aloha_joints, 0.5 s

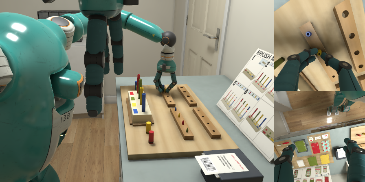R joints 129 104 -73 114 125 -115 -44, 321 -354 373, 0 0 -100, 0 100 0, 126, tips 0 -75 146, 12 74 147, -12 74 147. L joints 86 89 -83 95 -82 71 2, 472 434 55, 0 0 -100, 93 -38 0, 9, tips 0 11 145, 12 -12 146, -12 -18 146. Torso joints 450. Base. Camera 378 -688 493, -3 93 -37, 100 4 1
[1.501, 1.558, -1.455, 1.657, -1.423, 1.242, 0.030, 0.07, 0.000, 0.011, 0.145, 0.012, -0.012, 0.146, -0.012, -0.018, 0.146, 2.257, 1.809, -1.269, 1.982, 2.181, -2.005, -0.762, 1.00, 0.000, -0.075, 0.146, 0.012, 0.074, 0.147, -0.012, 0.074, 0.147, 0.450, 0.000, 0.000, 0.000]

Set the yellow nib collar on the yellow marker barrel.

[1.512, 1.566, -1.447, 1.661, -1.417, 1.260, 0.029, 0.04, 0.000, 0.010, 0.144, 0.012, -0.008, 0.144, -0.012, -0.017, 0.147, 2.257, 1.809, -1.269, 1.983, 2.181, -2.005, -0.762, 1.00, 0.000, -0.075, 0.146, 0.012, 0.074, 0.147, -0.012, 0.074, 0.147, 0.450, 0.000, 0.000, 0.000]
